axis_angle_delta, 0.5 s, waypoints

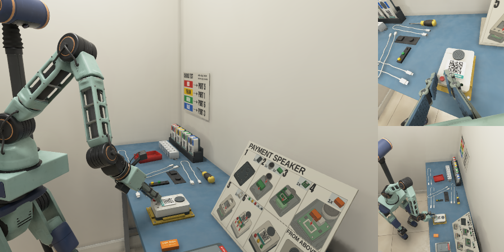R 499 132 891, 25 64 -72, 93 -37 0, 21. Base. Camera 898 -672 1348, -30 93 -22, 95 31 0

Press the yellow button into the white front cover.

position: -0.1 0.2 1.1; gripper: 1.7
